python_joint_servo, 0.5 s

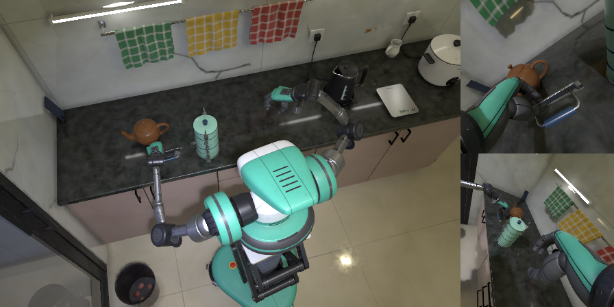R joints 76 61 -20 124 97 -95 21, 370 -186 1280, 14 11 -98, 76 62 17, 36, tips 15 21 124, 24 72 125, 6 72 125, -10 40 66, -21 39 59. L joints 24 46 -15 98 44 -55 13, 584 306 928, 20 -10 -97, -97 10 -21, 0, tips 15 -42 124, 22 -55 125, 6 -55 125, -10 -43 56, -22 -42 50. Torso joints 297. Base. Camera -447 374 2518, 48 -21 -85, -41 -91 -1
right.servo_j([1.334, 1.068, -0.353, 2.169, 1.688, -1.665, 0.361])
right.gripper.move(0.036)
right.move_thumb(0.015, 0.021, 0.124)
right.move_index(0.024, 0.072, 0.125)
right.move_middle(0.006, 0.072, 0.125)
right.move_ring(-0.010, 0.040, 0.066)
right.move_little(-0.021, 0.039, 0.059)
left.servo_j([0.423, 0.796, -0.264, 1.716, 0.766, -0.964, 0.233])
left.gripper.move(0.000)
left.move_thumb(0.015, -0.042, 0.124)
left.move_index(0.022, -0.055, 0.125)
left.move_middle(0.006, -0.055, 0.125)
left.move_ring(-0.010, -0.043, 0.056)
left.move_little(-0.022, -0.042, 0.050)
torso.move(0.297)
base.move(0.000, 0.000, 0.000)

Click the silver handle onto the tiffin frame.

right.gripper.move(0.037)
left.servo_j([0.437, 0.804, -0.259, 1.727, 0.778, -0.989, 0.237])
left.move_thumb(0.018, -0.069, 0.111)
left.move_index(0.020, -0.042, 0.119)
left.move_middle(0.005, -0.043, 0.118)
left.move_ring(-0.010, -0.043, 0.055)
left.move_little(-0.021, -0.041, 0.051)
